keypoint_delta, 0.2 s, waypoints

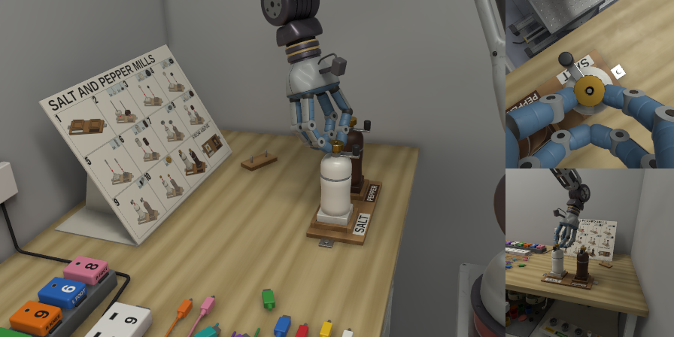R 111 367 840, 22 93 -30, -80 -1 -60, 17, tips 17 -16 145, 18 17 146, -18 5 141, -18 -5 141. Base. Camera 1376, -2 44 90, 100 6 0

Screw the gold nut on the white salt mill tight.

R525500508458500467474500501t501529485i500458474m500473481r500527482 B500500500
